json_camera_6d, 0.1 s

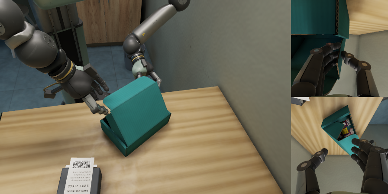R -134 11 581, 39 47 79, -32 -74 60, 60, tips 0 -39 145, 23 38 147, 0 38 147, -23 38 147. L 32 -19 787, 40 88 -25, 90 -32 30, 0, tips 0 11 144, 23 -6 146, 0 -6 146, -23 -4 145. Base. Camera 1515, 9 -63 -77
{"right": {"position": [-0.134, 0.011, 0.581], "rotation": [-0.861, 0.489, 0.139, -0.321, -0.736, 0.596], "gripper": 0.060, "thumb": [0.000, -0.039, 0.145], "index": [0.023, 0.038, 0.147], "middle": [0.000, 0.038, 0.147], "ring": [-0.023, 0.038, 0.147]}, "left": {"position": [0.032, -0.019, 0.787], "rotation": [-0.180, 0.346, 0.921, 0.899, -0.322, 0.297], "gripper": 0.000, "thumb": [0.000, 0.011, 0.144], "index": [0.023, -0.006, 0.146], "middle": [0.000, -0.006, 0.146], "ring": [-0.023, -0.004, 0.145]}, "base": [0.000, 0.000, 0.000]}

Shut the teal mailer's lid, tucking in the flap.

{"right": {"position": [-0.092, -0.005, 0.606], "rotation": [-0.848, 0.531, -0.013, -0.476, -0.749, 0.460], "gripper": 0.061, "thumb": [0.000, -0.040, 0.145], "index": [0.023, 0.039, 0.147], "middle": [0.000, 0.039, 0.147], "ring": [-0.023, 0.039, 0.147]}, "left": {"position": [0.032, -0.018, 0.788], "rotation": [-0.177, 0.343, 0.922, 0.900, -0.323, 0.293], "gripper": 0.000, "thumb": [0.000, -0.003, 0.137], "index": [0.023, 0.008, 0.139], "middle": [0.000, -0.001, 0.144], "ring": [-0.023, 0.000, 0.143]}, "base": [0.000, 0.000, 0.000]}
